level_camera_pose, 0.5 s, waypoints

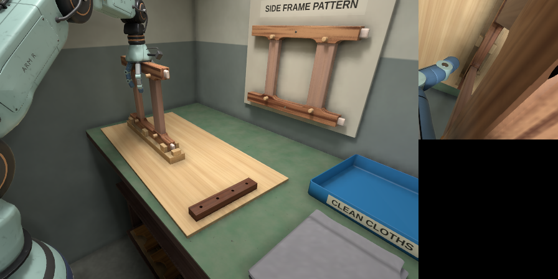R -258 218 908, 1 100 1, -80 1 -59, 88, tips 0 -52 146, 45 26 147, -45 26 147. Base. Camera 467, 0 45 89, 100 1 0
R436555477501600501420501441088t500500500i500500500m500500500 B500500500

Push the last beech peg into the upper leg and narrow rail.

R436553477500600500420500441088
